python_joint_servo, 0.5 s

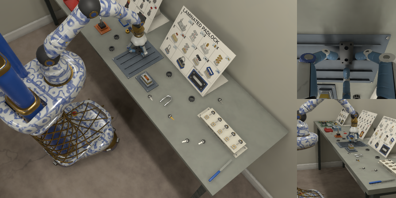R joints 34 42 14 97 -14 43 31, 504 -202 18, -1 0 -100, 71 -71 -1, 46, tips 0 -31 133, 27 16 132, -27 16 133. Torso joints 539. Base. Camera -271 -900 1285, 38 31 -87, 62 -78 0
arm.servo_j([0.602, 0.737, 0.241, 1.695, -0.241, 0.752, 0.546])
arm.gripper.move(0.046)
arm.move_thumb(0.000, -0.031, 0.133)
arm.move_index(0.027, 0.016, 0.132)
arm.move_middle(-0.027, 0.016, 0.133)
torso.move(0.539)
base.move(0.000, 0.000, 0.000)

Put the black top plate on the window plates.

arm.servo_j([0.596, 0.749, 0.233, 1.700, -0.245, 0.731, 0.553])
arm.gripper.move(0.040)
arm.move_thumb(0.000, -0.027, 0.133)
arm.move_index(0.023, 0.013, 0.132)
arm.move_middle(-0.023, 0.013, 0.133)
